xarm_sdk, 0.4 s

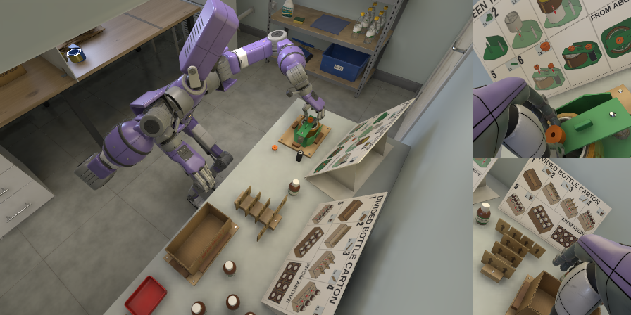R 410 -305 239, 0 0 -100, 100 0 0, 96, tips 15 -12 123, 21 106 124, 4 106 125, -13 107 122. L 546 276 92, -1 -1 -100, -99 -17 1, 18, tips 14 -31 124, 23 -64 125, 6 -64 124, -10 -42 56. Base. Camera 794 -569 935, -38 46 -81, 80 60 -3
right.set_servo_cartesian([409.5, -304.9, 238.7, 180.0, 0.0, 90.0])
right.set_gripper_position(850)
right.move_thumb(15.0, -12.0, 123.1)
right.move_index(21.1, 105.6, 124.2)
right.move_middle(4.0, 106.3, 125.3)
right.move_ring(-12.5, 106.7, 121.6)
left.set_servo_cartesian([546.3, 275.6, 92.4, 179.6, -0.5, -80.1])
left.set_gripper_position(162)
left.move_thumb(14.2, -30.6, 123.7)
left.move_index(23.3, -64.2, 124.9)
left.move_middle(5.9, -63.6, 124.3)
left.move_ring(-9.8, -42.4, 55.9)
base.move(0.0, 0.0, 0.0)

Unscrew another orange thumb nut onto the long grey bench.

right.set_servo_cartesian([409.6, -305.3, 237.8, 180.0, 0.0, 90.0])
right.move_thumb(14.9, -12.0, 123.1)
left.set_servo_cartesian([548.2, 275.5, 92.3, 179.5, -0.2, -25.6])
left.set_gripper_position(34)
left.move_thumb(19.4, -54.7, 114.7)
left.move_index(21.4, -51.7, 120.9)
left.move_middle(5.3, -53.2, 119.8)
left.move_ring(-9.8, -42.4, 55.7)
